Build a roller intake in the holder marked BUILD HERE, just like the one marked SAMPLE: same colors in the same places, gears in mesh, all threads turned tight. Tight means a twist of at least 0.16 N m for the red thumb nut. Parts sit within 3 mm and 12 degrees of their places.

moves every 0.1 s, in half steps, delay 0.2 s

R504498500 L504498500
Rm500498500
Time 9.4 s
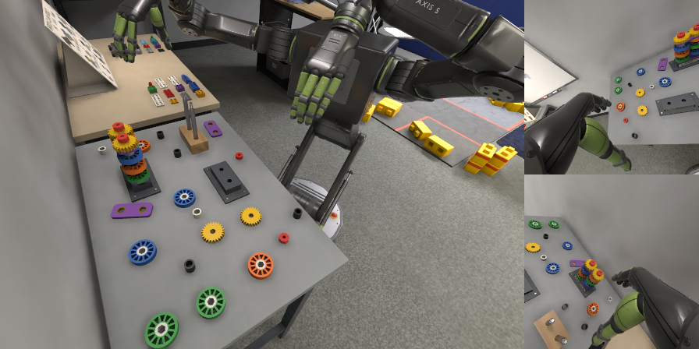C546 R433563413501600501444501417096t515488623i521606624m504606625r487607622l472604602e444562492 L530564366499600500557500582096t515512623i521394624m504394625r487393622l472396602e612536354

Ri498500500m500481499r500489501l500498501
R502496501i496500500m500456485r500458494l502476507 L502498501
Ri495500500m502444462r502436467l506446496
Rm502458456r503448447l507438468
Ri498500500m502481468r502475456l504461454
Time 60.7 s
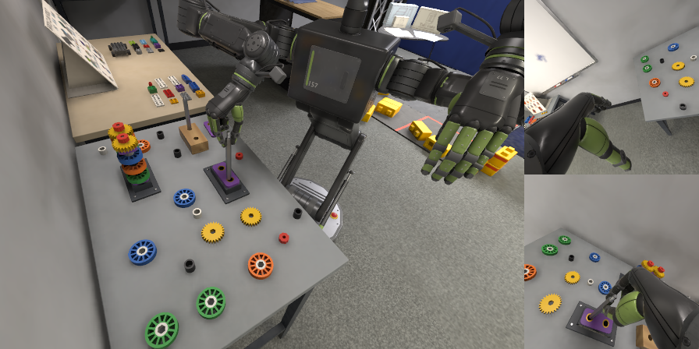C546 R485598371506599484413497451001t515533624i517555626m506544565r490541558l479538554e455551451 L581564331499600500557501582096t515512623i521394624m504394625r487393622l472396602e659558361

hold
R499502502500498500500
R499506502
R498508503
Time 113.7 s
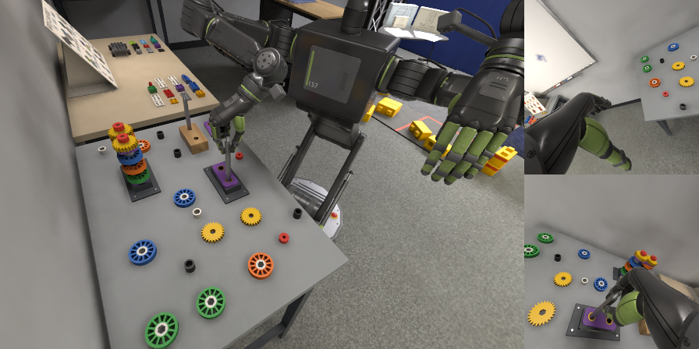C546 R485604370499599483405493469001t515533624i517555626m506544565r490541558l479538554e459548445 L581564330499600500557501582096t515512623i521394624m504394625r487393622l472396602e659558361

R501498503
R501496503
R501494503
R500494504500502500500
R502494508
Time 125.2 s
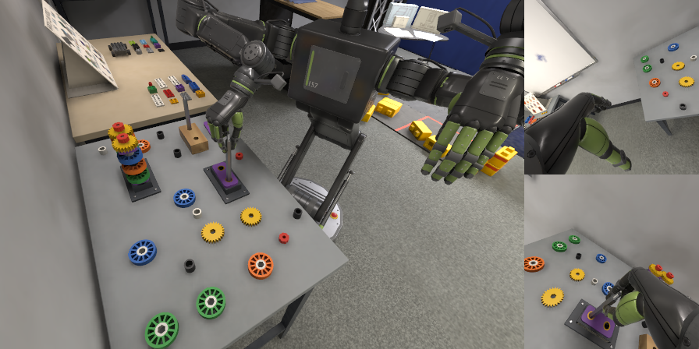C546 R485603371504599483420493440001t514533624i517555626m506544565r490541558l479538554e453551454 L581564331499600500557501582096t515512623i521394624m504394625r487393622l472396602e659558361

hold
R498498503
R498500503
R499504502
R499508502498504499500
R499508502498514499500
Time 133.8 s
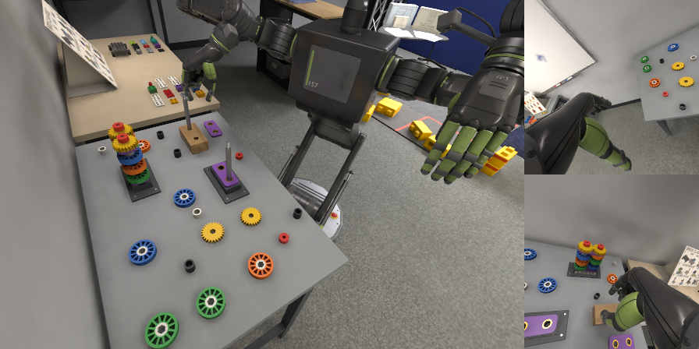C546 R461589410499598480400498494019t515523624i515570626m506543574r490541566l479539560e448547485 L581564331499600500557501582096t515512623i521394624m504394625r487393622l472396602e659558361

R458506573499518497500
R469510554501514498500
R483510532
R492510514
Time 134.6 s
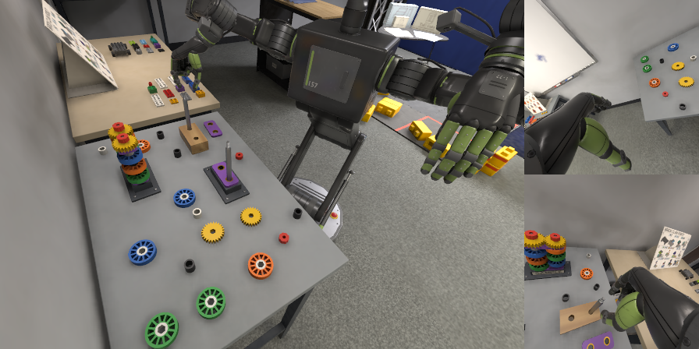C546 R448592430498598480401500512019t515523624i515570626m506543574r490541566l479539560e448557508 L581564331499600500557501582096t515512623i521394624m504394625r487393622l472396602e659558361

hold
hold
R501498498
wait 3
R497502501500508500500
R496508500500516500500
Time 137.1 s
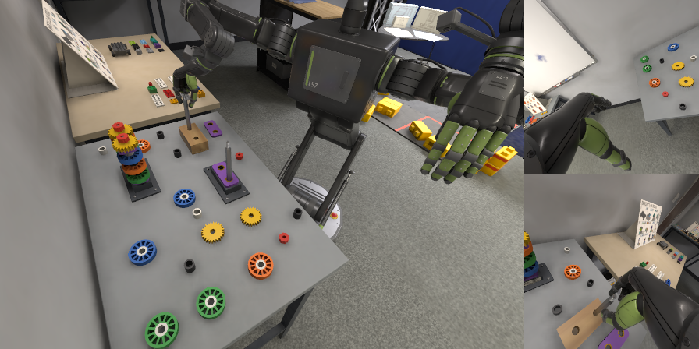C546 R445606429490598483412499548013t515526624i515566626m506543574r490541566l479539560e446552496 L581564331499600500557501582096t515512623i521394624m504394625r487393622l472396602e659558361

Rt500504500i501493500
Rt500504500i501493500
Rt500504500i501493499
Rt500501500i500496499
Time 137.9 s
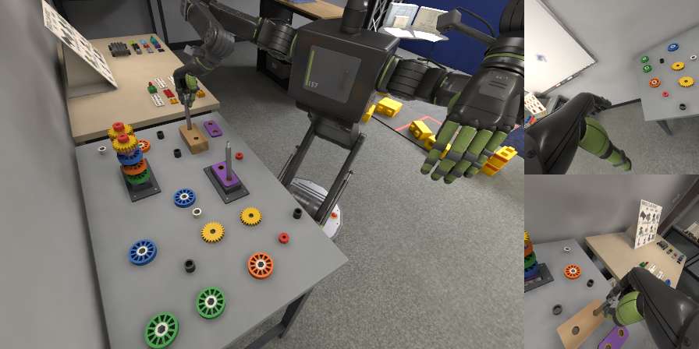C546 R445605429490598483412499548003t515531625i516555626m506543574r490541566l479539560e446552496 L581564331499600500557501582096t515512623i521394624m504394625r487393622l472396602e659558361

Rt501515495i502485494m500500497r500500497l501500497
Rm500500497
Rt502514496m500500497r500500497
Rm500500497r499500497l500500498
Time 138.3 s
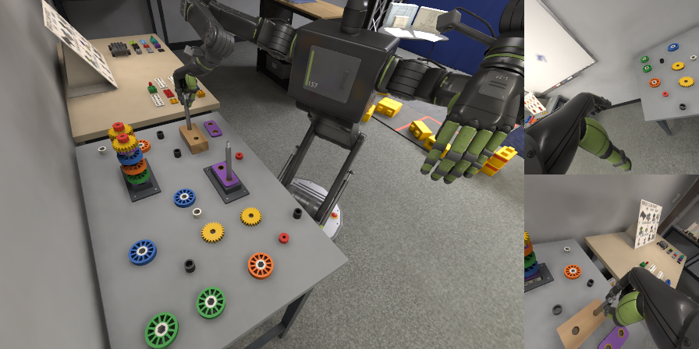C546 R445606429490598483412499548001t515533624i517555626m506544570r491541562l479539556e446552496 L581564331499600500557501582096t515512623i521394624m504394625r487393622l472396602e659558361

Rl501499500
hold
Rm500500499
hold
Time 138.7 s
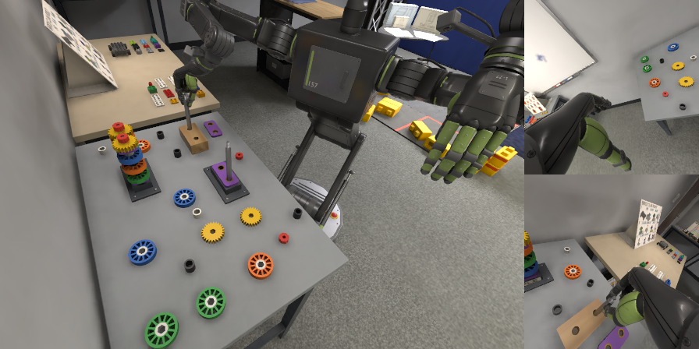C546 R445606429490598483412499548002t515533624i516555626m506544566r490540559l480538554e446552496 L581564331499600500557501582096t515512623i521394624m504394625r487393622l472396602e659558361

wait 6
R501478503
R501458503e506476509
R502446501e510466506
R504444498e513460501
R515458483500498500500e515456483
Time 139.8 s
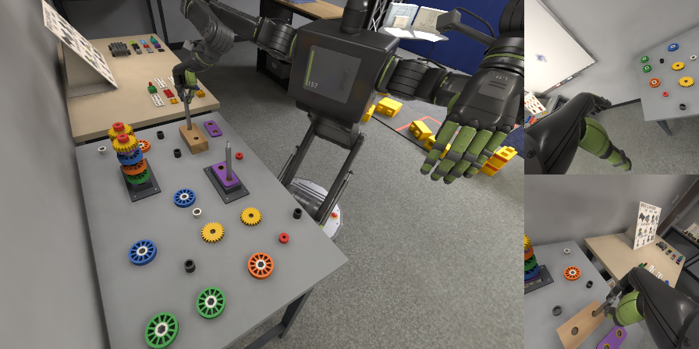C546 R445601429490598483412499548002t515533624i516555626m506544566r490540559l480538554e447550497 L581564331499600500557501582096t515512623i521394624m504394625r487393622l472396602e659558361

R530478467500496500500e512458461
R544492447500494500500e516452439
R554500435500492500500e524448423
R562502430500492500500e526458412
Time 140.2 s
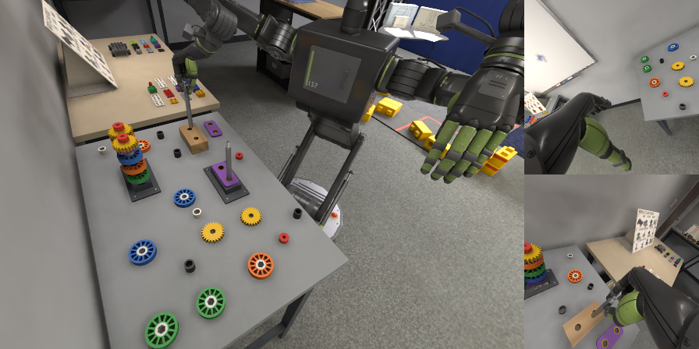C546 R449593425490598482412499547002t515533624i516555626m506544566r490540559l480538554e450541493 L581564331499600500557501582096t515512623i521394624m504394625r487393622l472396602e659558361

R562504430500492500500e525472410
R558504432498494499500e526482415
R554502439498494499500e529486426
R543498453498494499500
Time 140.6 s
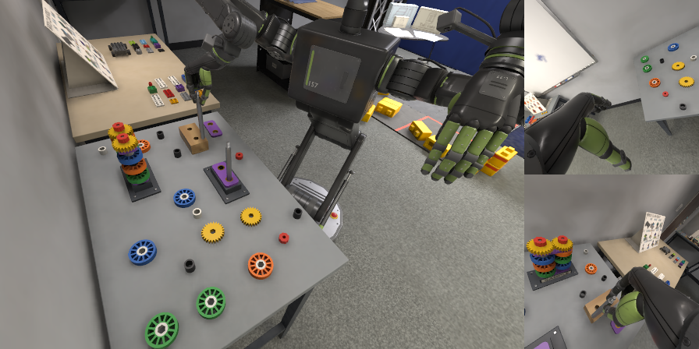C546 R461594410490598482409499542002t515533624i516555626m506544566r490540559l480538554e455532474 L581564331499600500557501582096t515512623i521394624m504394625r487393622l472396602e659558361

R532498468500496500500
R519498481500496500500
R508498491
hold
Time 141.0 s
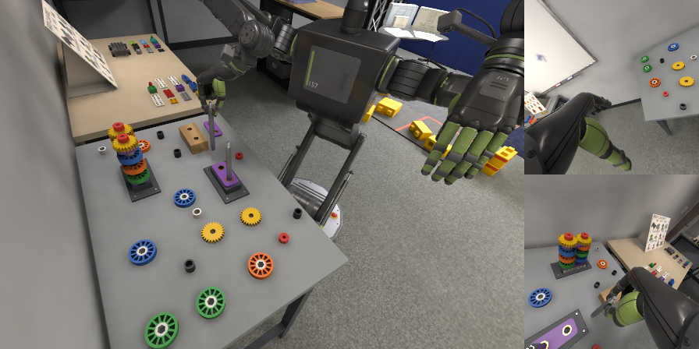C546 R471594398491598482408499539002t515533624i516555626m506544566r490540559l480538554e461530461 L581564330499600500557501582096t515512623i521394624m504394625r487393622l472396602e659558361

R501498503498500499500
R501498503
hold
hold
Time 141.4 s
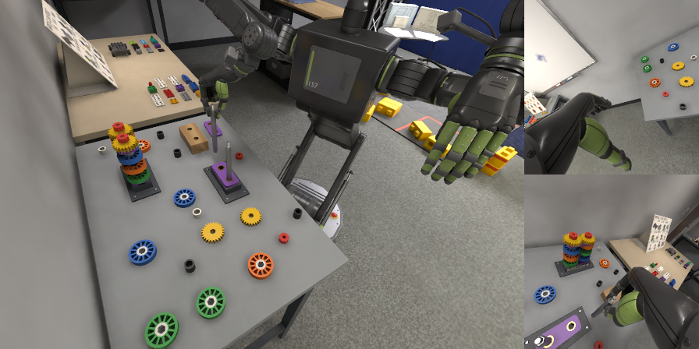C546 R473594397492598481407499538002t515533624i516555626m506544566r490540559l480538554e462530459 L581564331499600500557501582096t515512623i521394624m504394625r487393622l472396602e659558361

hold
R498498503
R497498505
hold
hold
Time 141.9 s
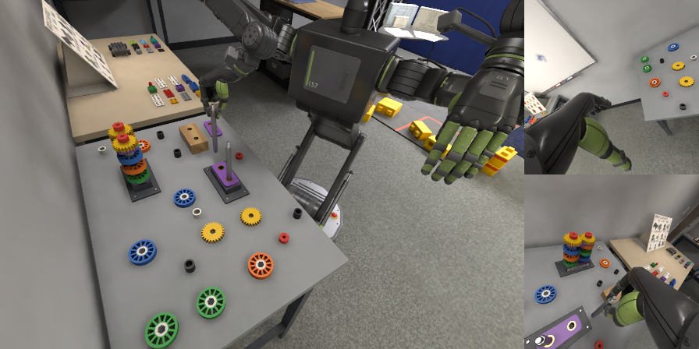C546 R473594397492598481407500538002t515533624i516555626m506544566r490540559l480538554e462530459 L581564331499600500557501582096t515512623i521394624m504394625r487393622l472396602e659558361

hold
R506498487
R513498468
R519502453499498497500
R521504447
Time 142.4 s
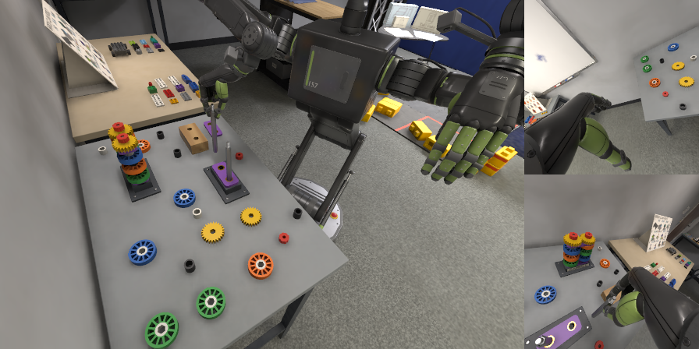C546 R473594396492598481407500538002t515533624i516555626m506544566r490540559l480538554e462530458 L581564331499600500557501582096t515512623i521394624m504394625r487393622l472396602e659558361

R517508457
R511512474
R505506489
hold
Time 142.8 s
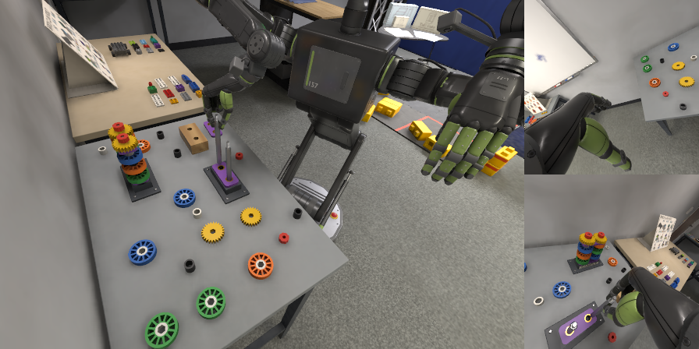C546 R477596385493598481407501537002t515533624i516555626m506544566r490540559l480538554e467531449 L581564330499600500557501582096t515512623i521394624m504394625r487393622l472396602e659558361

hold
hold
R501500503
R501504503
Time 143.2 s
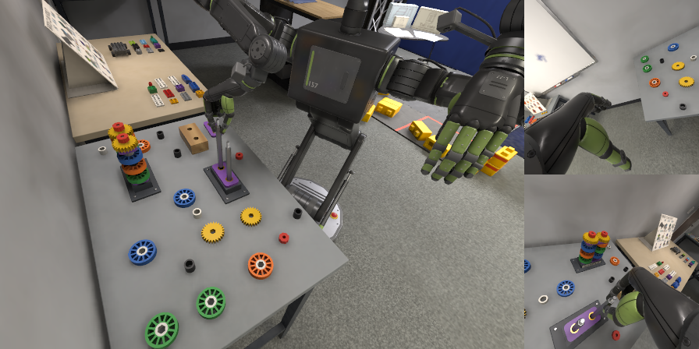C546 R478597383493598481407501537002t515533624i516555626m506544566r490540559l480538554e467532447 L581564331499600500557501582096t515512623i521394624m504394625r487393622l472396602e659558361

R498508503
R498508503498500499500
R500508504
R501510503
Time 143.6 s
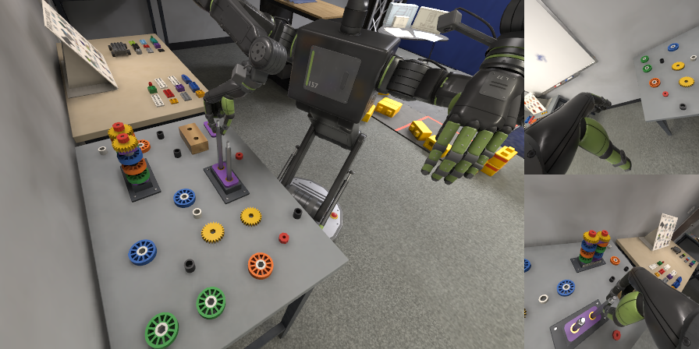C546 R478598383493598481407501537002t515533624i516555626m506544566r490540559l480538554e467532447 L581564331499600500557501582096t515512623i521394624m504394625r487393622l472396602e659558361

R499510502
R499508502
R501508503
R501510503
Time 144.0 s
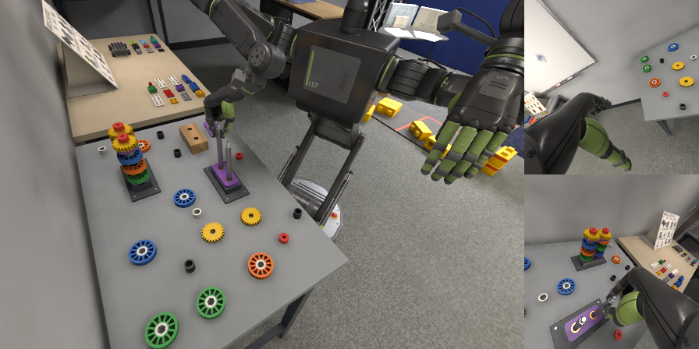C546 R478601383494598480407501537002t515533624i516555626m506544566r490540559l480538554e467533446 L581564331499600500557501582096t515512623i521394624m504394625r487393622l472396602e659558361

R500510504
R498508503
R499508502
R501508503
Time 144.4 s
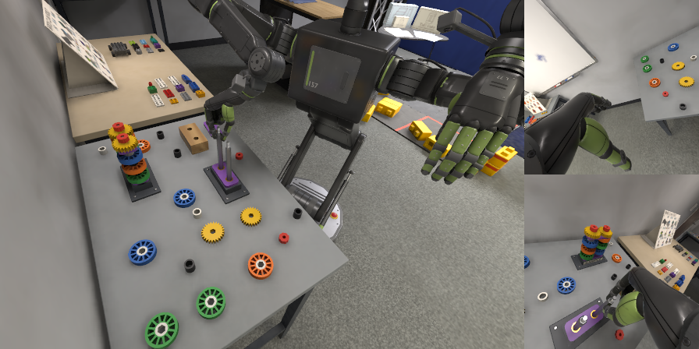C546 R478603383493598480407501537002t515533624i516555626m506544566r490540559l480538554e466535445 L581564331499600500557501582096t515512623i521394624m504394625r487393622l472396602e659558361

R500508504
R500506504
R499506502
hold
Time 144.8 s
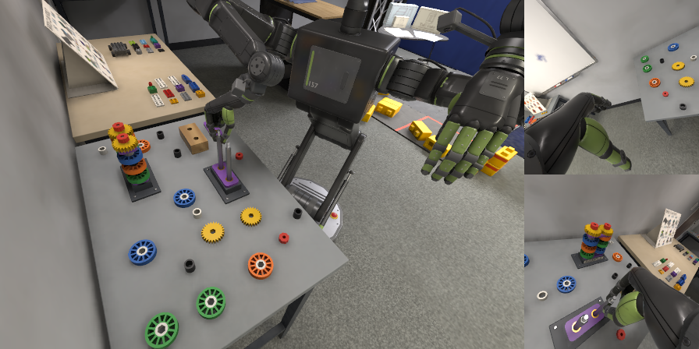C546 R478605383494598480407501537002t515533624i516555626m506544566r490540559l480538554e466536445 L581564331499600500557501582096t515512623i521394624m504394625r487393622l472396602e659558361

R499498502
hold
hold
R500498504
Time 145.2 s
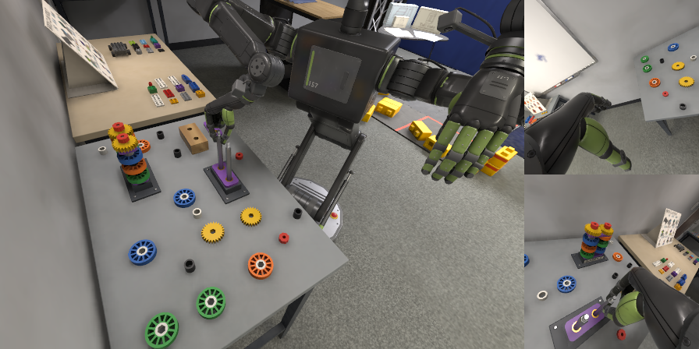C546 R478605383494598480407501537002t515533624i516555625m506544566r490540559l480538554e466536445 L581564331499600500557501582096t515512623i521394624m504394625r487393622l472396602e659558361

hold
hold
Rt501512497i502488496l499500500
Rt501504499i501495499l499500500
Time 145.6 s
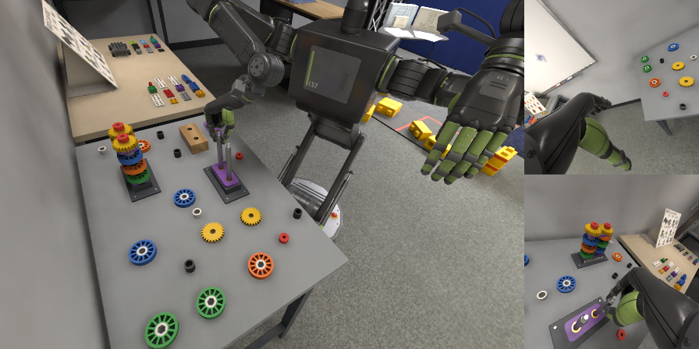C546 R478605383494598480407501537002t515532624i516555626m506544566r490540558l478538554e466536445 L581564331499600500557501582096t515512623i521394624m504394625r487393622l472396602e658558361

Rt500499500i500501500l501500500
Rt500497500i500503500l501500500
Rt500495500i499505500
Rt501485500i499519499m500500502r500500502l500500502
Rt500488500i499517499m500501504r500498503
Rt500494500i499512500m500500504r500500506l500501504
Ri500503500m500500506
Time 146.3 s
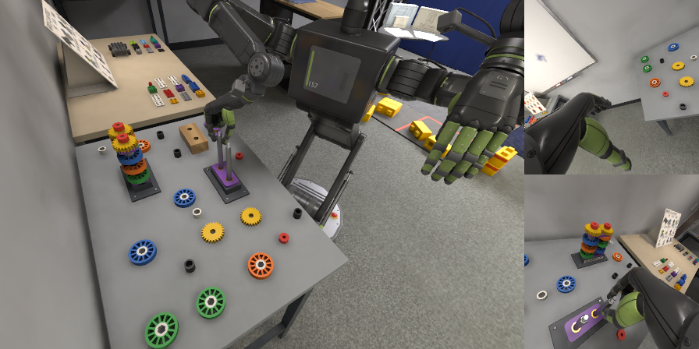C546 R478605383494598480407501537012t515526625i516562626m507544566r490540559l479538554e466536445 L581564331499600500557501582096t515512623i521394624m504394625r487393622l472396602e659558361

Rm500499505l500501503
R501496503r500500502
R501478503
R499456502
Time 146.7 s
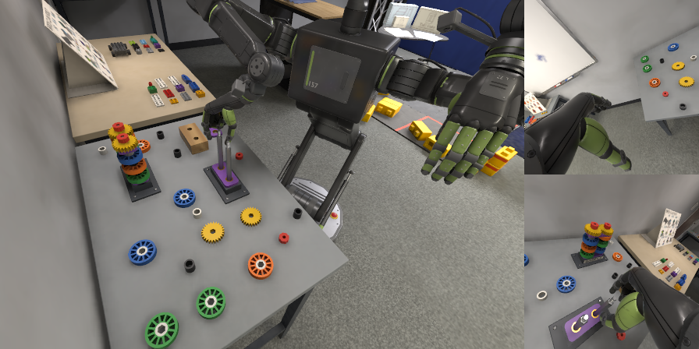C546 R478605383494598480407501537024t515520625i515574625m507543573r490540564l478539558e466536445 L581564331499600500557501582096t515512623i521394624m504394625r487393622l472396602e659558361

R498442503r500500501e510470513
R492438505e519456519
R475454510499502502500e509466527
R454478514e489490533
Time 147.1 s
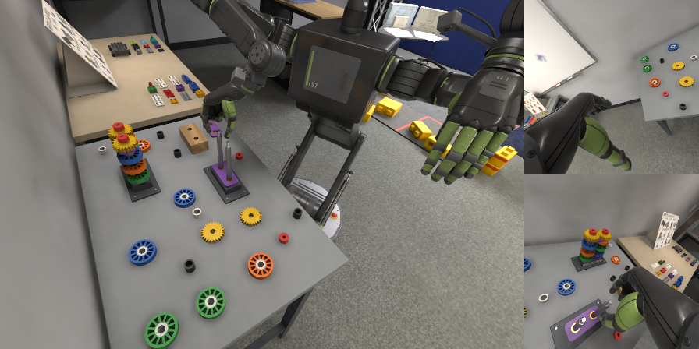C546 R478598383494598480407501537023t515520625i515574625m507543574r490540566l478539559e467532447 L581564331499600500557501582096t515512623i521394624m504394625r487393622l472396602e659558361

R428500522496502502500e470508541
R411512527493502503500
R402522529493502503500
R402530529494502501500e455540547
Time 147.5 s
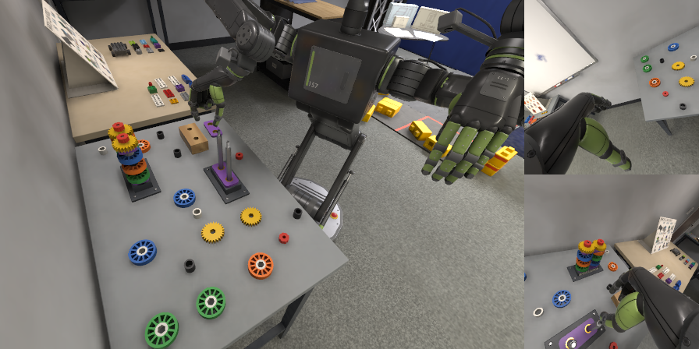C546 R468592386492597479408501538023t515520625i515574625m507543574r490540566l478539559e465528454 L582564331499600500557501582096t515512623i521394624m504394625r487393622l472396602e658558361

R405532529493504503500
R405534529495504504500
R405534529495502504500
R406536527493502503500
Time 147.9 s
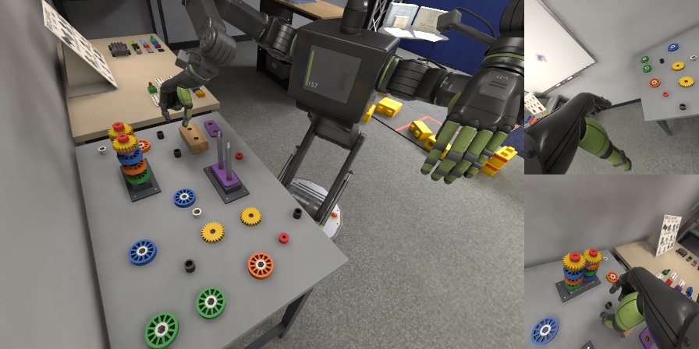C546 R446598391490596475408501540023t515520625i515574625m507543574r490540566l478539559e455536466 L581564331499600500557501582096t515512623i521394624m504394625r487393622l472396602e659558361

R406538527493502503500
R408538528495502504500e474554538
R407538530495504504500e476556535
R405540529493504503500
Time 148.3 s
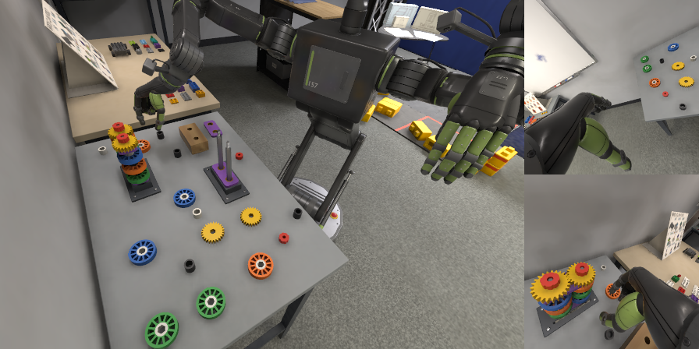C546 R425607396488595471409501541023t515520625i515574625m507543574r490540566l478539559e450544475 L581564331499600500557501582096t515512623i521394624m504394625r487393622l472396602e659558361

R406538527492502505500
R409540526494502506500
R413540524495504504500e492540509
R417540524493504503500e492540505
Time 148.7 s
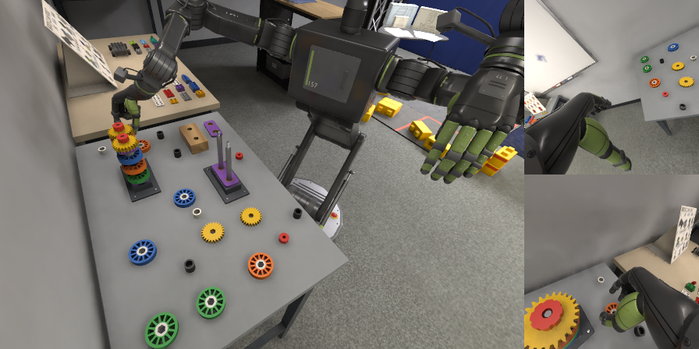C546 R404616402485594468410500543023t515520625i515574625m507543574r490540566l478539559e446554481 L581564331499600500557501582096t515512623i521394624m504394625r487393622l472396602e659558361

R435536519e496528502
R454528514496500502500
R472518507
R489510503
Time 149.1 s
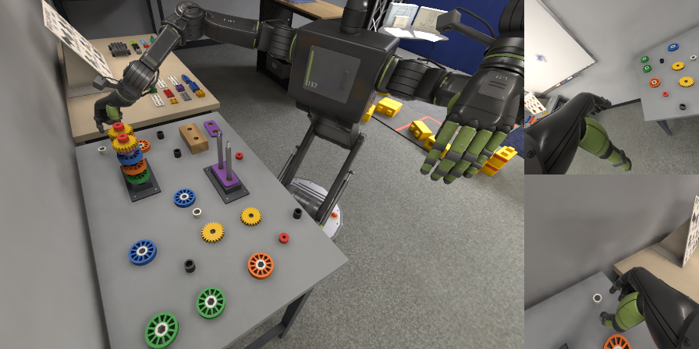C546 R386625407483592466411500545023t515520625i515574625m507543574r490540566l478539559e444562482 L581564331499600500557501582096t515512623i521394624m504394625r487393622l472396602e659558361

R497504501
hold
hold
hold
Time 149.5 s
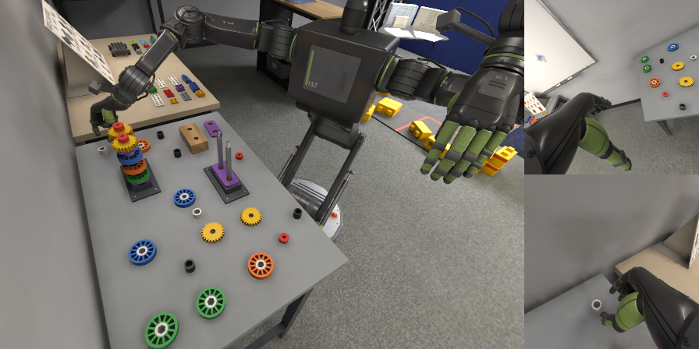C546 R382628408482592465410500544023t515520625i515574625m507543574r490540566l478539559e444564482 L581564331499600500557501582096t515512623i521394624m504394625r487393622l472396602e659558361

hold
R503496499
R506496499
hold
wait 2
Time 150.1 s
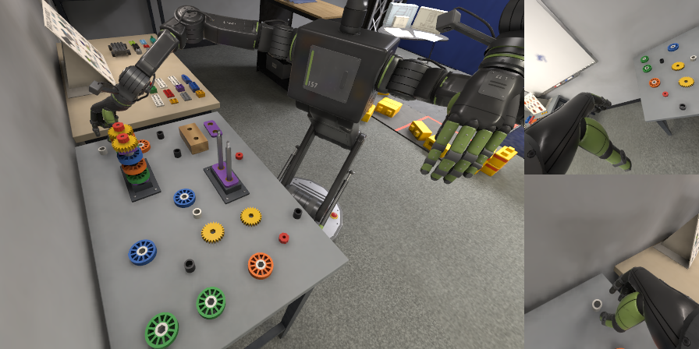C546 R382628407482592465410500545023t515520625i515574625m507543574r490540566l478539559e444563482 L581564331499600500557501582096t515512623i521394624m504394625r487393622l472396602e659558361

R494516487
R487534476499502502500
R490542478
R496538488
R499522497
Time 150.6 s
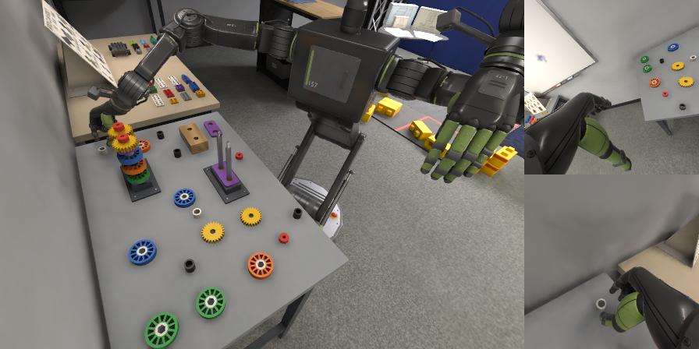C546 R381632405482592464411500545023t515520625i515574625m507543574r490540566l478539559e444565477 L581564331499600500557501582096t515512623i521394624m504394625r487393622l472396602e659558361

hold
R501498503498500499500
hold
hold
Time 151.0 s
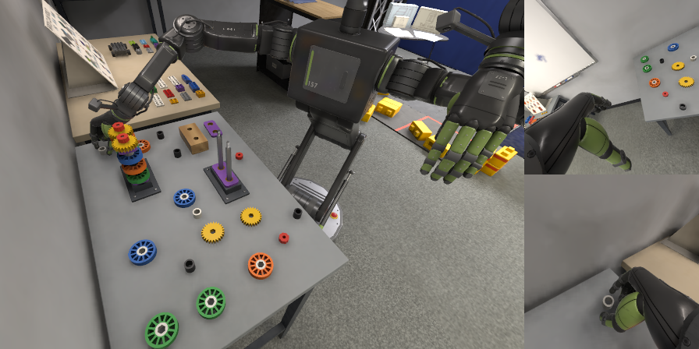C546 R380638403481592464411499545023t515520625i515574625m507543574r490540566l478539559e444568474 L581564331499600500557501582096t515512623i521394624m504394625r487393622l472396602e659558361

hold
hold
Rt500506500i500495500
hold
Ri500495500
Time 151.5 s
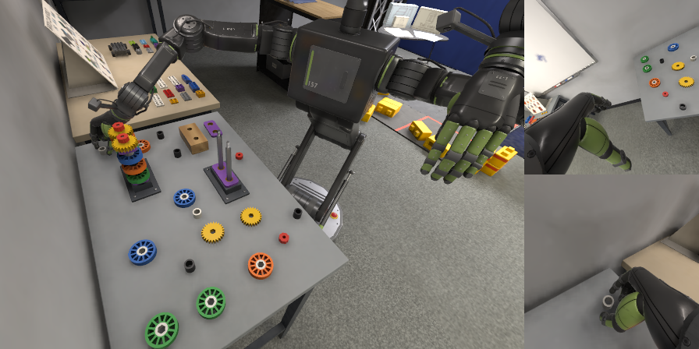C546 R380638403482591464411500545023t515520625i515574625m507543574r490540566l478539559e444568474 L581564331499600500557501582096t515512623i521394624m504394625r487393622l472396602e659558361

Rt500505500i500495500
Rt500505500i500495500
Rt500505500i500495500
Rt500505500i500495500
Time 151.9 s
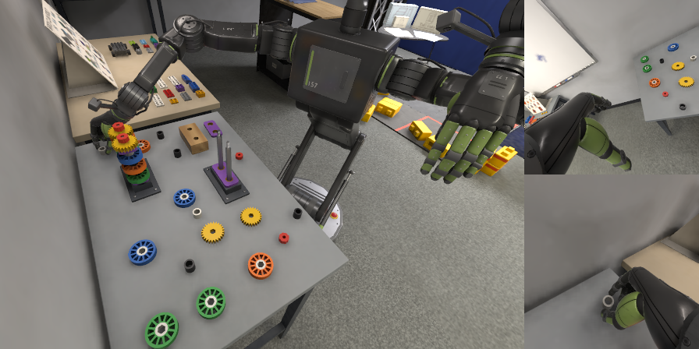C546 R380638403482591464411500545014t515526625i515568625m507543574r490540566l478539559e444568474 L581564331499600500557501582096t515512623i521394624m504394625r487393622l472396602e659558361

Rt500500499i500497500
Rt500504499i500496499r500500499
Rt501507498i501493498m500500497r500500497l501500497
hold
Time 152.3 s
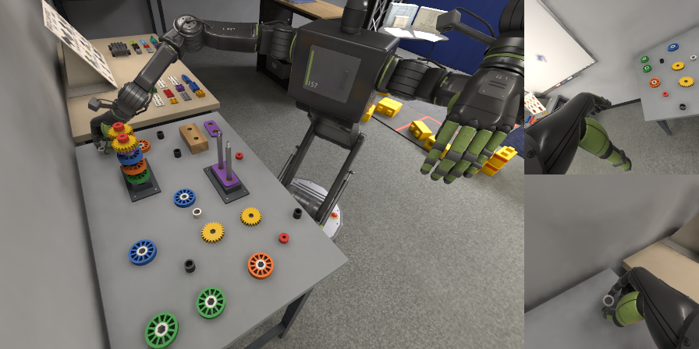C546 R380638403482591464411500545009t515530625i515564626m507543574r490540566l478539559e444568474 L581564331499600500557501582096t515512623i521394624m504394625r487393622l472396602e659558361

Rt500508498i501493498m500500497r500500497
Rm500500497r500500497l501501498
Rm500500497l501501498
Rt501508498m500500497r500500497l500501498
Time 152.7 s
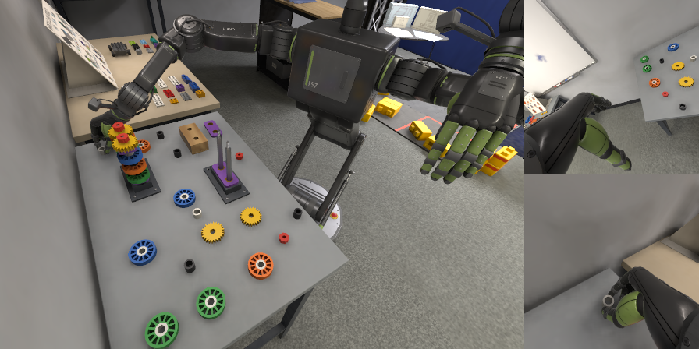C546 R380638403482591464411500545008t515530624i515563625m507543571r490540563l479539557e444568474 L581564331499600500557501582096t515512623i521394624m504394625r487393622l472396602e659558361

Rl501499499
hold
hold
hold
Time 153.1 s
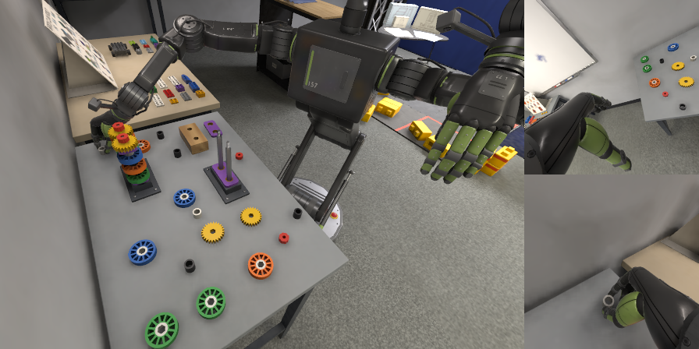C546 R380638403482591464411500545008t515530624i515563625m507543568r490540560l479540554e444568474 L581564331499600500557501582096t515512623i521394624m504394625r487393622l472396602e659558361

Rl501499500
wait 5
R514480499
R533460497
R554442493500502500500
R571436487502504501500
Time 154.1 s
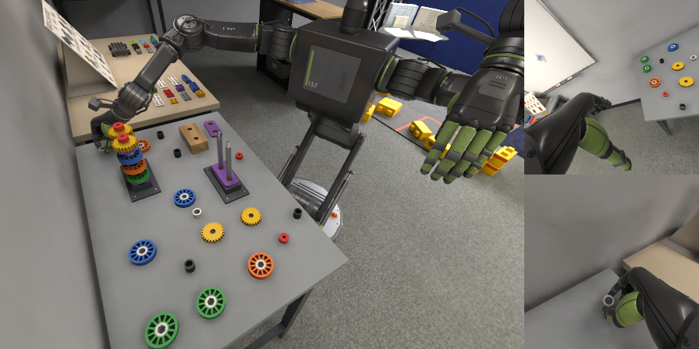C546 R381637403482591464411500545008t515530624i515563625m507543567r490540560l480538554e444568475 L581564331499600500557501582096t515512623i521394624m504394625r487393622l472396602e659558361

R579432485502506501500
R584432486500506500500
R587432485500506500500e509460494
R588434483501504498500
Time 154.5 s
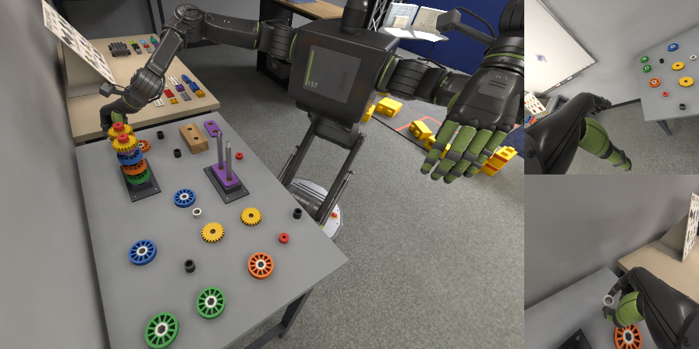C546 R395623400480591465412499548008t515530624i515563625m507543567r490540560l480538554e445561478 L581564331499600500557501582096t515512623i521394624m504394625r487393622l472396602e659558361

R589436484501504498500
R592440484501506498500
R594444485501506498500
R595446483500504500500
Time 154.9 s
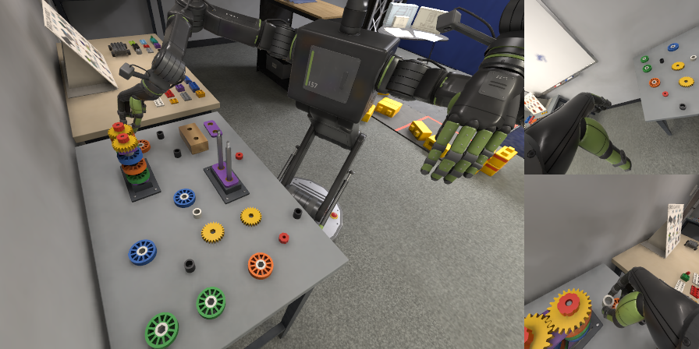C546 R414609397479591465414499551008t515530624i515563625m507543567r490540560l480538554e446553476 L581564331499600500557501582096t515512623i521394624m504394625r487393622l472396602e659558361

R598452482500504500500
R600458482501506498500e527460453
R603466481501506498500e540442447
R605470482501504498500e552432445
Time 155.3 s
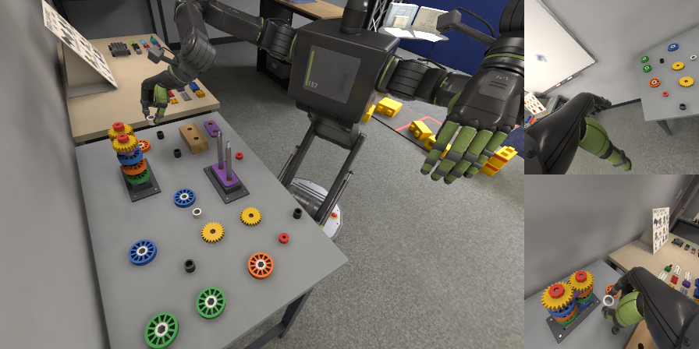C546 R434598393477591466416499554008t515530624i515563625m507543567r490540560l480538554e450546470 L581564331499600500557501582096t515512623i521394624m504394625r487393622l472396602e659558361

R604476484501504498500e559434447
R597484484501506498500e559448447
R578490487e546468456
R557494491500502500500e537476466
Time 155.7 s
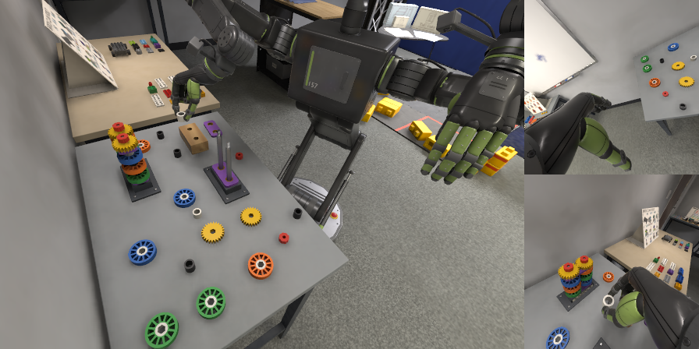C546 R457592389476591467418499557008t515530624i515563625m507543567r490540560l480538554e460532458 L581564331499600500557501582096t515512623i521394624m504394625r487393622l472396602e659558361

R535498496e529480480
R519498500e521484489
R508498502e509492496
hold
